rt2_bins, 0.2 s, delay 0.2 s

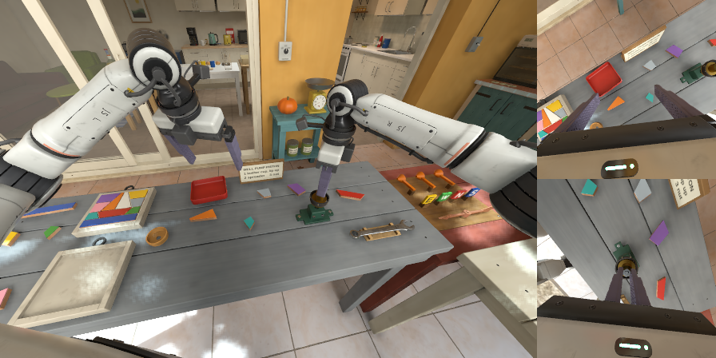R 552 -53 129, 0 -1 -100, 97 -23 0, 16. L 501 249 219, 34 0 -94, 2 -100 0, 128. Base. Head 13 42. Camera 151 18 506, 73 17 -67, 23 -97 0

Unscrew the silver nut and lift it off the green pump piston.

0 128 129 128 128 129 210 233 128 128 128 128 128 128 0 128 128 128 128 128
